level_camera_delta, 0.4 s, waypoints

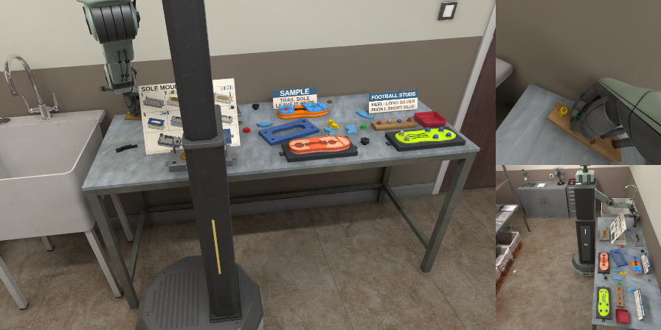R -624 788 1675, 0 100 -1, 15 1 99, 6, tips 20 44 149, 31 69 150, 8 71 150, -13 48 73. Base. Camera 825, -2 57 82, 100 4 0

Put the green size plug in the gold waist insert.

R503475497500500499494t501510497i499495498m500496498r500502495 B500500500
